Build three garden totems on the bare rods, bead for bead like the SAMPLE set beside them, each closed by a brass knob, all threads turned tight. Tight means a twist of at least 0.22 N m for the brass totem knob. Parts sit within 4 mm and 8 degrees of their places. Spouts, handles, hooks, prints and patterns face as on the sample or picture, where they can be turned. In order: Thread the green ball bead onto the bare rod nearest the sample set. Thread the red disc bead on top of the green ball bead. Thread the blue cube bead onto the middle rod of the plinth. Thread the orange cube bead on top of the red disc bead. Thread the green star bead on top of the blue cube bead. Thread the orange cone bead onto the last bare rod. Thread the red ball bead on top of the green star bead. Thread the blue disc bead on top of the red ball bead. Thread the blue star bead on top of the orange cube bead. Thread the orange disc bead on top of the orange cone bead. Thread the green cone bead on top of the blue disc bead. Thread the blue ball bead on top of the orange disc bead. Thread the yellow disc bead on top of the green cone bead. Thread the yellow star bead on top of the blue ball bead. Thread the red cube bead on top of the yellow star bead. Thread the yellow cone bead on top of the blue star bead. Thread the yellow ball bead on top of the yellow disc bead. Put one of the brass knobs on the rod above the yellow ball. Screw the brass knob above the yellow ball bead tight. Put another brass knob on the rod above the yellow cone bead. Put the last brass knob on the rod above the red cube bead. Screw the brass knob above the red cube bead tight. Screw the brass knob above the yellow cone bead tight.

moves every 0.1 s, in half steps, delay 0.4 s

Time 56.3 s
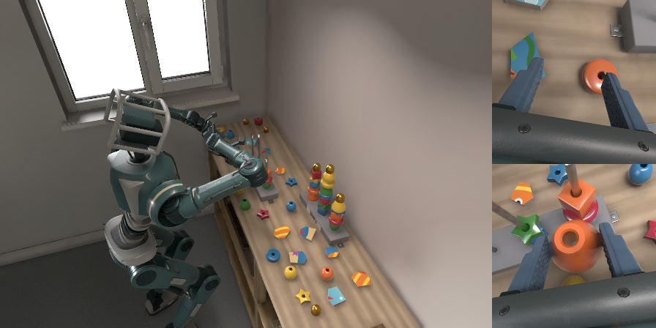C539 R500748557568572514521499402052e503699486 L462771635568573509512501401062e352714636

R483460598501492498500 L455514569500486500500
R486464588503492499500 L461512558500488500500
R489472565 L472508542502492501500
R494482540501496498500 L481504526502494501500
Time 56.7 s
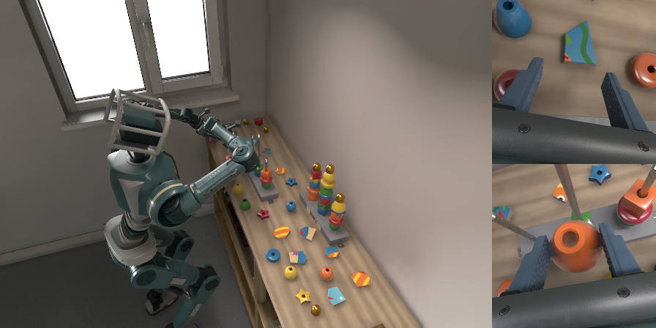C539 R496740578568572517526499403052e495696503 L451775651567573516522501403062e341719634

R498492520 L492502511
hold
hold
hold
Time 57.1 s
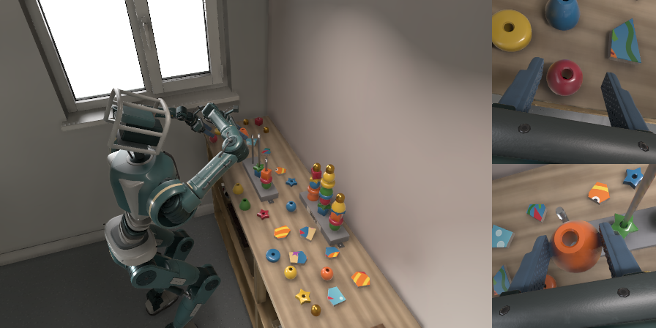C539 R493733596567572521530499405052e486695516 L443777663565573521530501405062e336722632

hold
hold
R501498498
hold
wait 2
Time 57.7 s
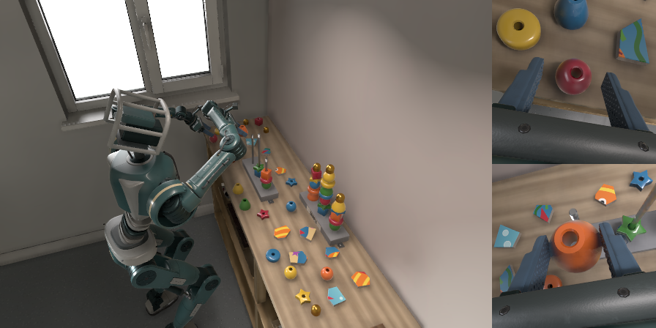C539 R493732599567571521531499405052e484695517 L442777665565573523532501405062e336722632

R513500505 L509506500
R529502509 L517516502
R547504514 L520534502
R556504519 L515548501
R544510515 L509548500
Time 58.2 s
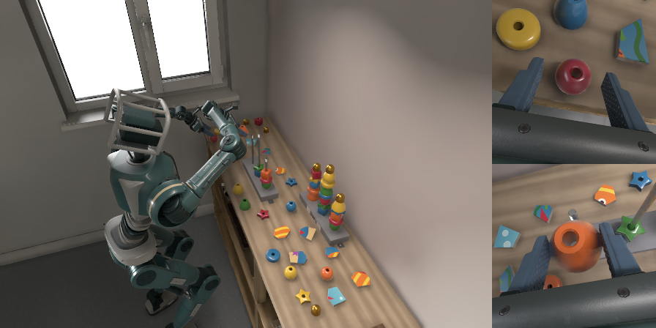C539 R493732599567571521531499405052e484695517 L442777665565573523532501405062e336722632

R523516508 L504538500
R508518502 L500526500
R502518501502500501500 L498518499500500500460
R500522500 L500512500500500500460
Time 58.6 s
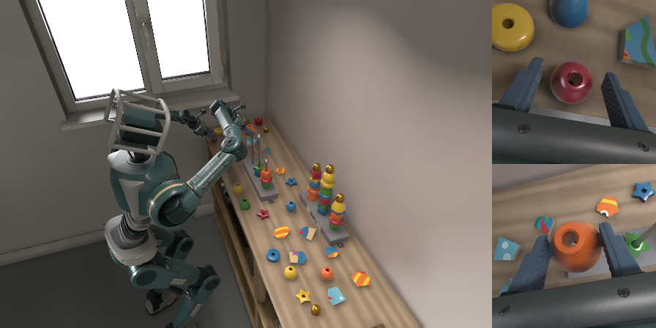C539 R503732602567571521531499405052e485697517 L446785665565573522532501405062e340722634

R500524500 L500508500500500500460
R500530500 L500504500500500500460
R498536499 L497502501500500500490
R500550500 L498502499500500500490
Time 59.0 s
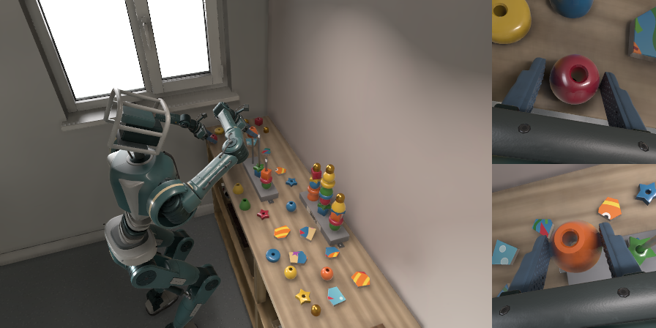C539 R505737602567571522531500405052e486699518 L446790665565573523532501405054e342723635

R500564500 L500502500500500500490
R500576500 L500502500
R500584500
R500588500
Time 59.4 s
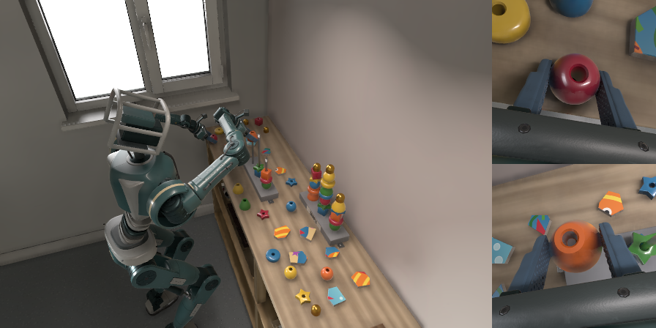C539 R505742602567571522531500405052e487702518 L446791665565573523531501405046e343723635

R498588499
R498582499
R500572500 L500500500
R500554500 L500490500
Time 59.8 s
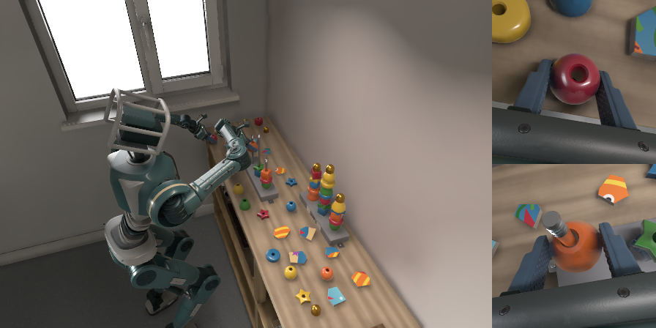C539 R505757602567571522531500405052e489710519 L446791665565573523531501405046e343723635

R500536500 L501472498
R498522499 L508442490
R500514500500500500515 L513422475
L528418454
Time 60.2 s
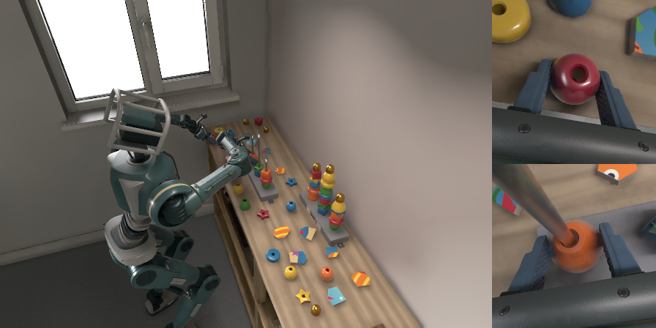C539 R505776602567571522531500405052e489719520 L446791665565573523531501405046e343723635

R500504500 L539426437e514474503
Re496490503 L546434425
R498500499 L549438420
R489492496 L550442418
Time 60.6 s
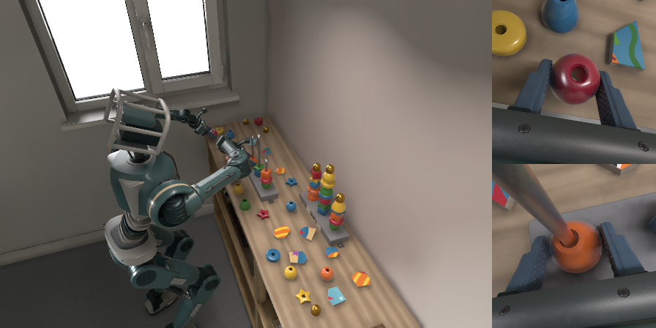C539 R505781602567571522531500405060e489722521 L448778662565573523532501405046e341722634

R477480492 L550442418
R463462484500500500500 L550442418e559458505
R451454473500498500507 L551442416e565454502
R460462448500494500500 L550442418e568452496
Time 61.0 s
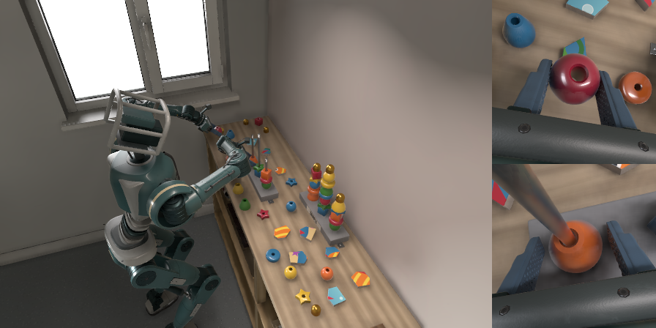C539 R505781602567571522531499405067e488721521 L457765646565573523532502405046e346716635

R481480423500488500500 L548442417e568454492
R504498402500482500500 L550440418e571452487
R518510393500478500500 L550442418e575450480
R524516390497476501500 L550442418e574450474
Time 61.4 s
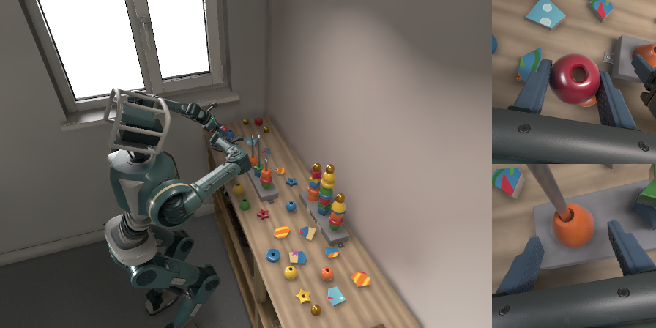C539 R498774599567571522532500405069e489716520 L466754631565572523532502405046e358708636

R527516389497476501500 L550442418e573450467
R527512389499476502500 L550440418e571452462
R527510389500476500500 L548442417e570454456
R526506391500476500500 L547442419e567456453
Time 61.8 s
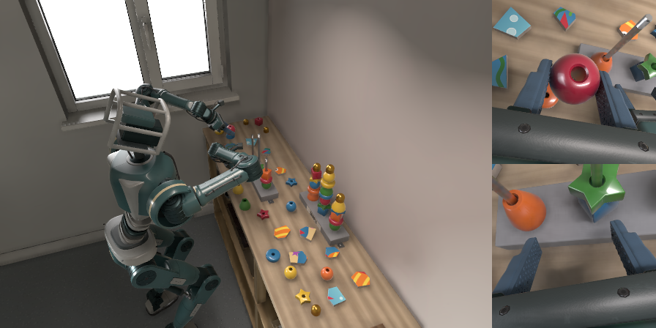C539 R497773578563571531545500411074e499711504 L478740612565572523532501405046e373698633

R526504391498476499500 L549444420e566458447
R526502391498476499500 L547444423e560464444
R527502389499476502500 L541450429e552470447
R527500389499476502500 L531462448e537480458
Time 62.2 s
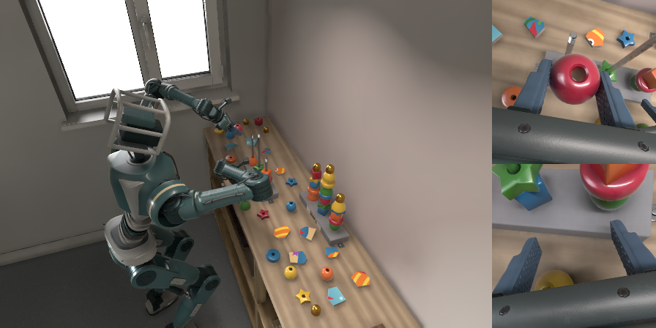C539 R502776555556571542560499420074e508710476 L488728594565572523532501405046e388688625

R527500389500476500500 L520476468e523488474
R524500394500476500500 L508488486498500499500e510496490
R523500396500478500500 L503496495e502498496
R525500393500478500500e363576393
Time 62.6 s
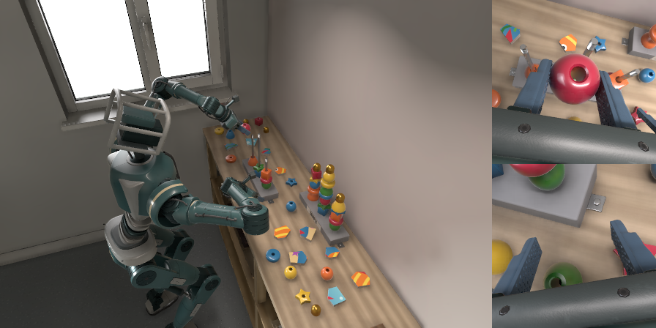C539 R507776532547572551573499432074e504712441 L497717579565572523532501405046e401680613

R528502390498476499500e368552421
R531502382496476498500e377534441
R528500387499474497500e396530461
R525502388498474499500e420528479
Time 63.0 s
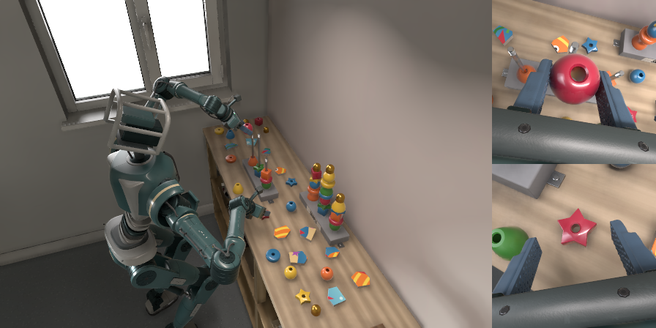C539 R511776510537572558584501445074e481727407 L499715576565572522532500405046e404679610

R526500391500474500500e441526488
R523500396500476500500e460520494
R521500404500478500500e476516498
R514500428500482500500e488514500
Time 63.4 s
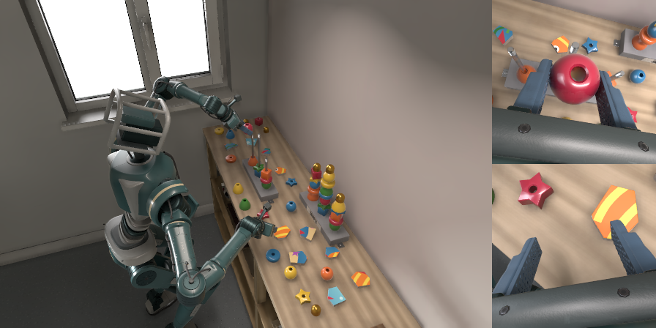C539 R516776487527572564592500461074e455736394 L499715576565572522532501405046e404679610

R510500453500488500500e499506502
R505502478498494499500
hold
hold
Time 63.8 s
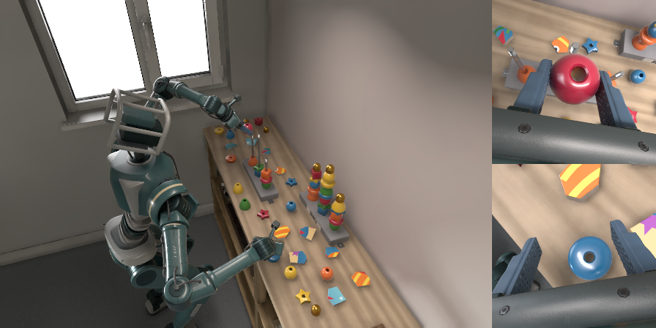C539 R520776466516571568597500476074e445741393 L499715576566572523532501405046e404679610

hold
R500500500
hold
R501502503 L505498503
R500510512 L517500507
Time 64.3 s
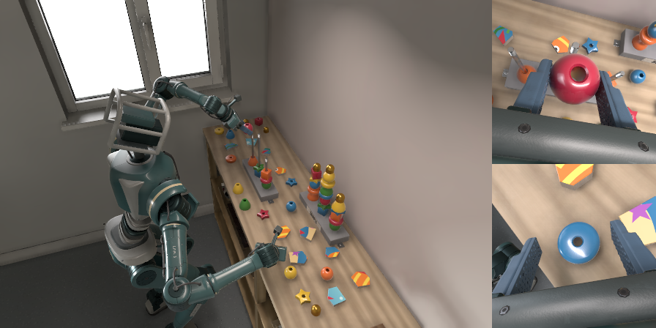C539 R521776461514572568598500480074e445742393 L499716576565572523532501405046e404678610

R502524517 L533502511
R502542517 L552504517
R500550512 L556504519
R500546504 L544510515
R500534500 L525514509
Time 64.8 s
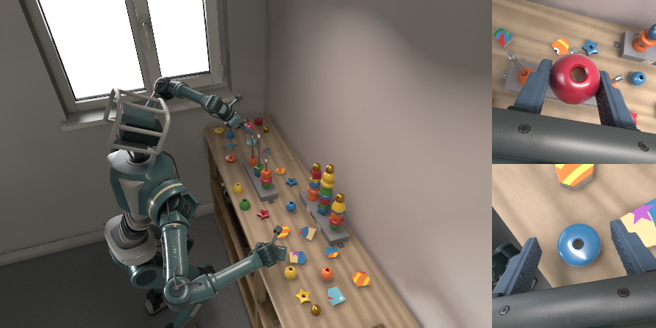C539 R521778463514572568598500480074e446741393 L501716577565572523532501405046e405679610

R500522500e504506502 L509518505
R500514500500500500460e499510502 L502518501
R500508500500500500460e499508502 L499518502
R498506499500500500460 L500520500
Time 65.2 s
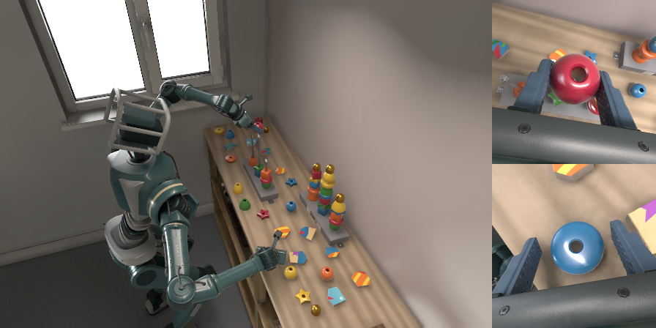C539 R522787465514572568598500480074e447741393 L511717580565572523532501405046e411682607

R500502500500500500460 L500526500
R500502500500500500490 L500534500
R500502500500500500490 L498544499
R500496500500500500490 L500554500
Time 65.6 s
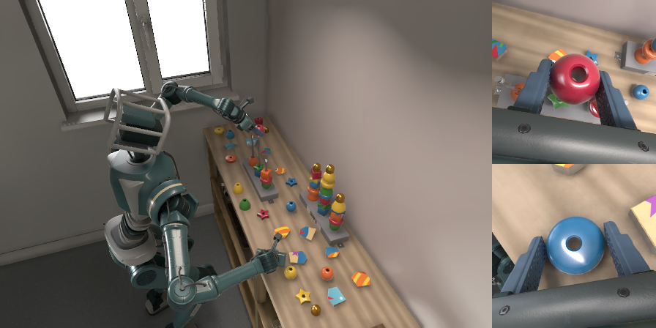C539 R521790465514572568598500480057e447742393 L512721581565572523532501405046e412684608

R500488500 L500568500
R501472503 L500578500
R499452506 L497584501e512526507
R497436519500502500500 L498584499e514528503
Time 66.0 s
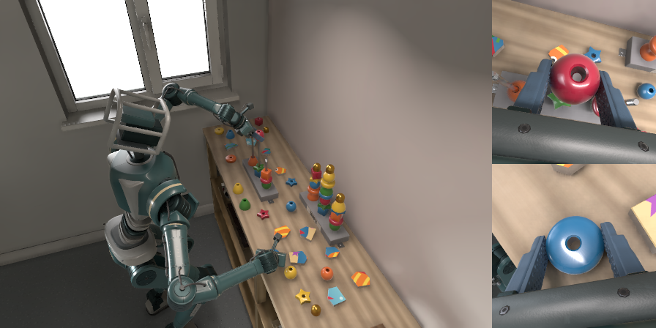C539 R521790465514572568598500480055e447742393 L511729581565572523532501405046e413686609

R492432539500506500500 L500586500e516534504
R488434559500510500500 L500582500e516534504
R486440572500514500500 L500570500
R483448577500514500500 L498556499
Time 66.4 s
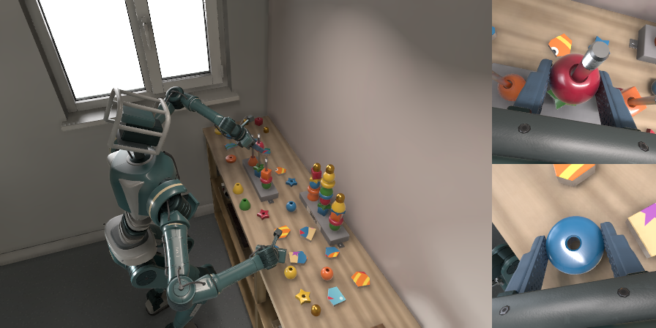C539 R521783466514572568598500480055e447741393 L511746580566572523532501405046e415692611

R482452579503514499500 L498544499
R483452580503516499500 L500530500
R484452578502516501500e557480517 L500518500
R482452579500514500500e566480525 L500508500500500500515
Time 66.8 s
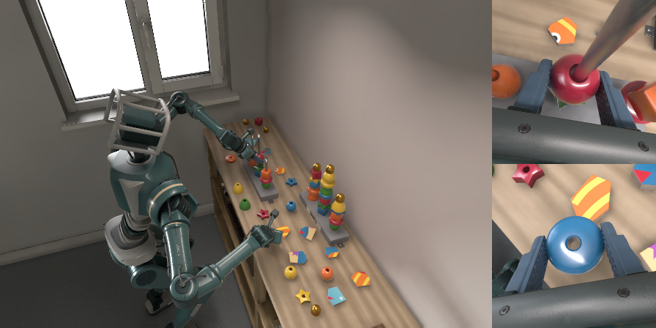C539 R519771476518572567596500473055e450738393 L511760580566572523532501405046e418699612

R482452579500514500500e575474534 L500504500
R483454580500514500500
R484454578502516501500
R484452578502516501500 L496496500
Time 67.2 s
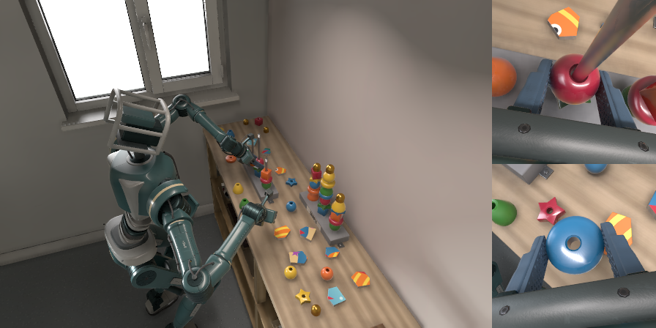C539 R516760494527572564592500462055e460734396 L511767580566572523532501405046e420703612

R482452579502514501500 L486488497
R483454580500514500500 L471474491
R483454580500516500500 L455458487
R482452579502516501500 L441458495
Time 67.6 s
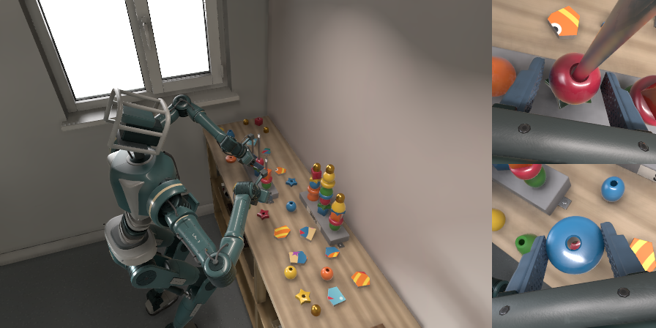C539 R513750511533572561588499452055e477727404 L511768580565572523532501405061e420703612

R483452577502514501500e545436596 L432476520e446474532
R484452578500514500500e535434599 L431500547500500500513e435488544
R483452580500514500500e526436603 L435520569e426506551
R482454579501514498500e517442603 L439534583e423522553
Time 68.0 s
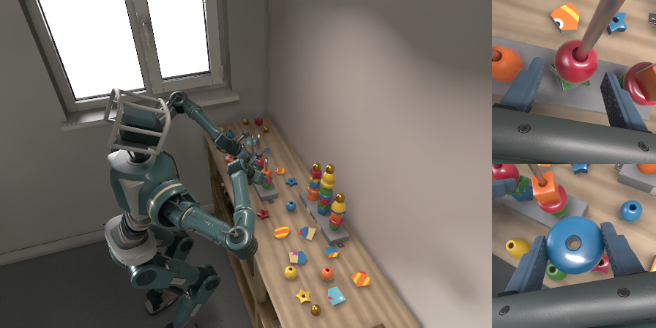C539 R510742525539572557583499444055e493715420 L506763579566572523532501405061e416699614

R483454577501514498500e506444601 L441540586e419528551
R484452578500514500500e497448601 L443542587e417530543
R483452580500514500500e489452599 L444542586e415532538
R484456575501514498500e483458593 L445540584e416532532
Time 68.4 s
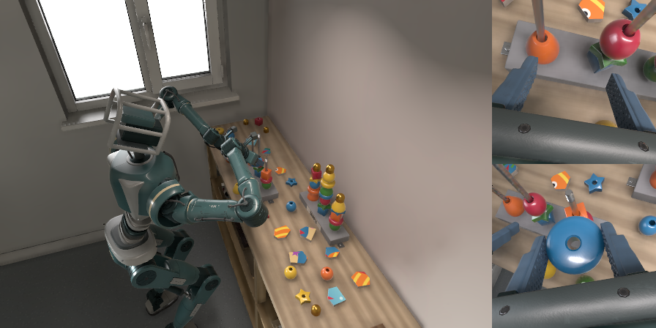C539 R507732542545572553577499436055e502702441 L492761587566572523532501405073e404697622

R484460567503512499500e481464581 L447538580e420528525
R489468553502510501500 L456532567e431528517
R492476535500506500500 L470520545e450530511
R496488520500504500500 L483512527e468528508
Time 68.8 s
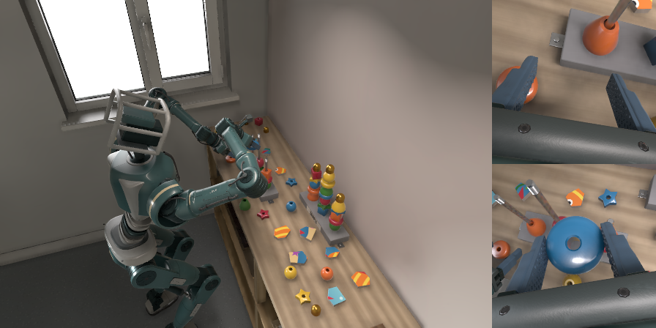C539 R503721560551572547568499427055e502691462 L479771607566572522532501405074e386703632

Le486516504
hold
R501500498
hold
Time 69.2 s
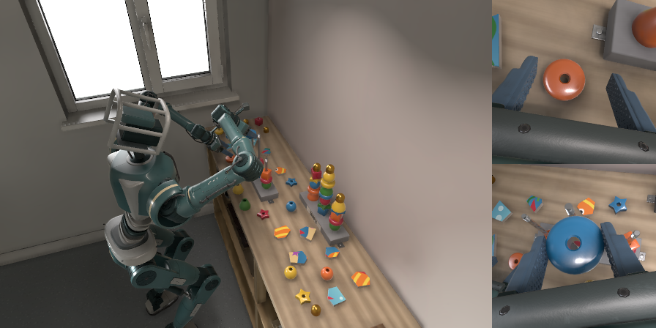C539 R501715570554572544564499423055e498685476 L471777620566572522532501405074e372709636

R505500503
R515500510
R527502522
R540502536
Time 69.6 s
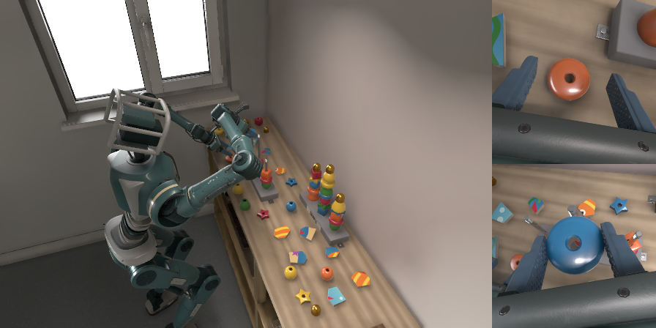C539 R501715571554572544563499423055e498685477 L470777620565572523532501405074e370711637

R545504538501500498500
R535510531
R521514516
R508516507
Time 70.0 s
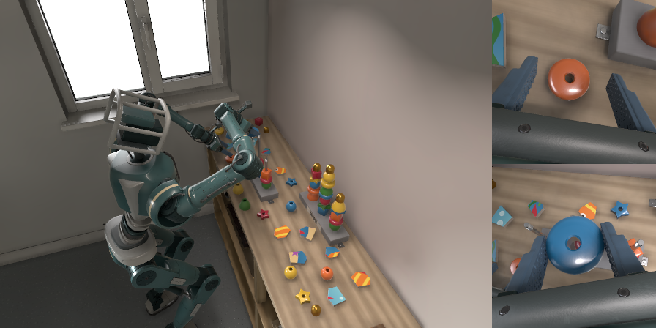C539 R504715573554572543563499423055e498686479 L470777620565572523532501405074e370711637

R502518501
R500520500
R500520500
R498522499
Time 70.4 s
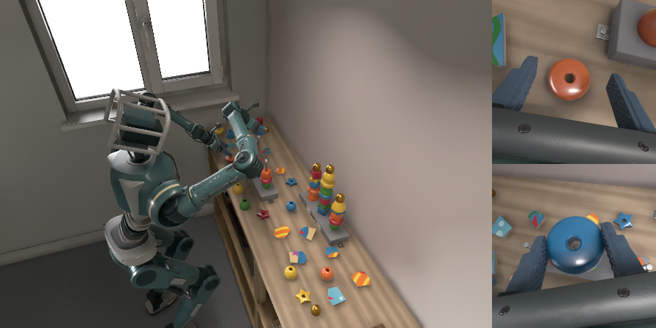C539 R512717579554572544563499423055e499688483 L470777620565572523532501405074e370711637

R498530499
R500540500
R500550500
R500562500e509518500
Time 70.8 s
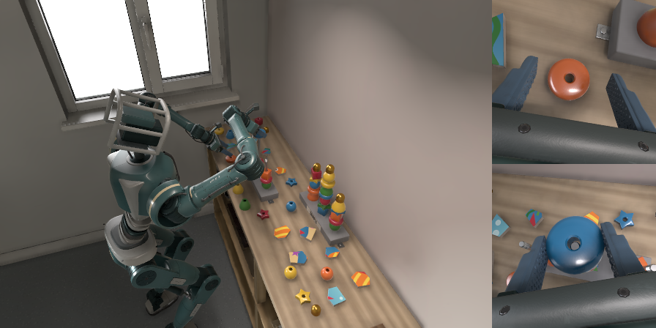C539 R512721579555572544563499423055e500690483 L470777620565572523532501405074e370711637

R500574500
R501580498
R498578499
R498568499
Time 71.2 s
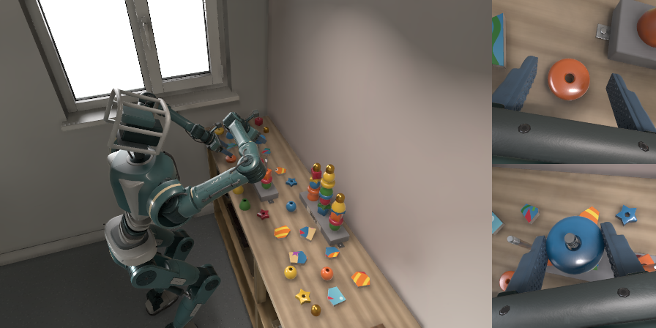C539 R512731579555572544563499423055e501693483 L470777620565572523532501405074e370711637

R498554499
R500540500
R500528500
R500518500
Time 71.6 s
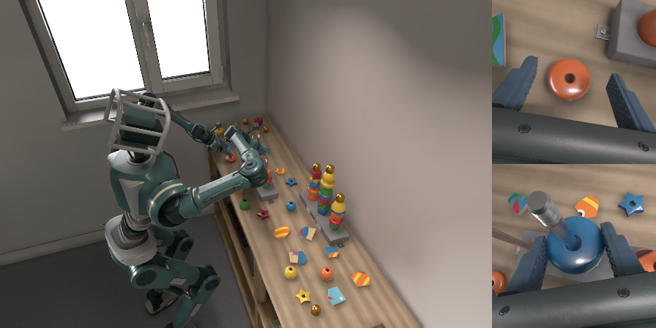C539 R512747579555571544563499422055e504699484 L470777620565572523532501405074e370711637

R500510500500500500515
hold
hold
hold
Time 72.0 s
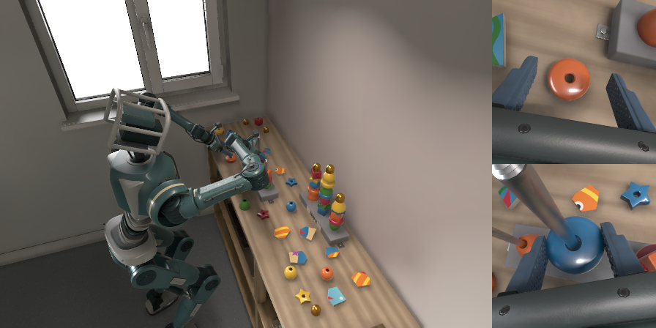C539 R512755579555571544563499422055e505704485 L470777620565572523532501405074e370711637

hold
hold
R492490493e496488498
R483480486e496480491
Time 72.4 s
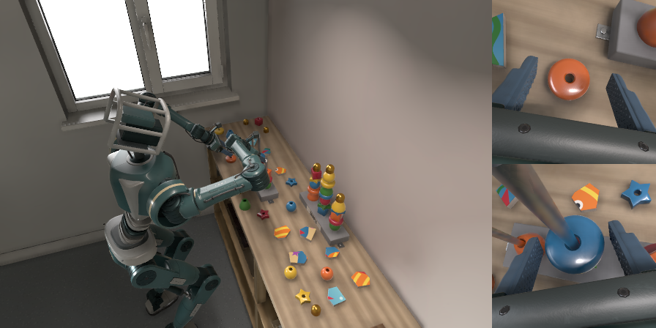C539 R512756579555571544563499422070e505705485 L470777620565572523532501405074e370711637

R469462474e495470479
R459444466
R469420474499496502500
R489406487496492503500
R510398503495490504500
